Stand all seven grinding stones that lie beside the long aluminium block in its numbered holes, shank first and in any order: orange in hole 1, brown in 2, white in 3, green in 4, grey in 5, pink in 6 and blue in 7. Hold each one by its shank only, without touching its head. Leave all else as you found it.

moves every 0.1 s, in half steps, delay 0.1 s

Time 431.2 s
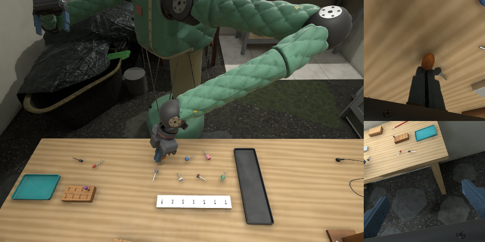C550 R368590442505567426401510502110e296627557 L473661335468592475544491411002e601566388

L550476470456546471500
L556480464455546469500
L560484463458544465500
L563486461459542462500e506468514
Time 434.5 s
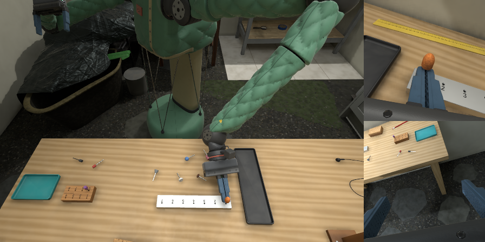C550 R368590442505567426401510502110e296627557 L530662297511540409401500488002e595544389

hold
hold
hold
L499496502500500500521
hold
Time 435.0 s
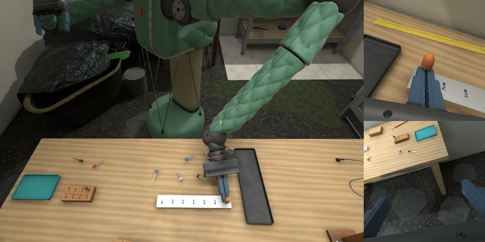C550 R368590442505567426401510502110e296627557 L530663297511540409401500488002e595545389

hold
hold
hold
hold
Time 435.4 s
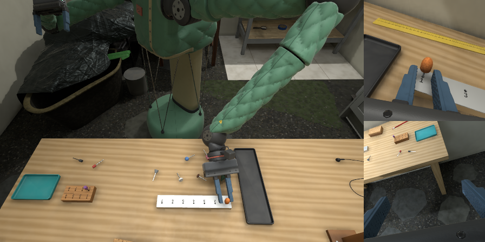C550 R368590442505567426401510502110e296627557 L530663297511540409401500488023e595545389

hold
L500494506
L499488518
L498480531501498504500
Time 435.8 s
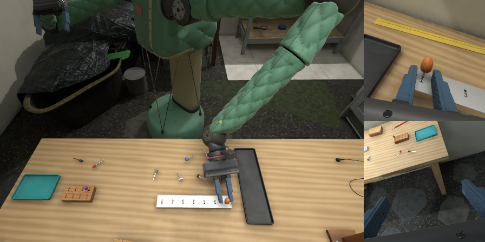C550 R368590442505567426401510502110e296627557 L530663297511540409401500488023e595545389

L494476536503486526500
L490478535507474550500
L490484528509464565500
L490488522510460567500
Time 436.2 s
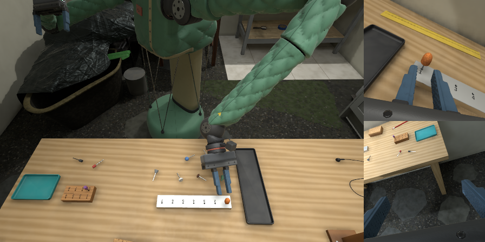C550 R368590442505567426401510502110e296627557 L529659303512544411404483478023e597541393

L491492518510456567500
L489492516511454565500
L489494516509450563500
L489494516510450561500
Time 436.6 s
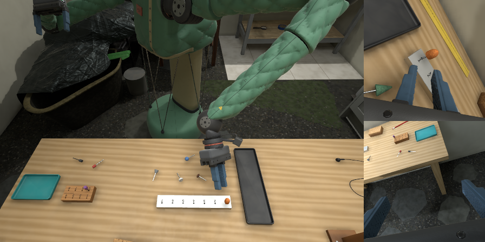C550 R368590442505567426401510502110e296627557 L527658307514557419435444449023e602542397

L489494518508446560500
L489492516507444558500
L487494517507442556500
L487496515508440554500
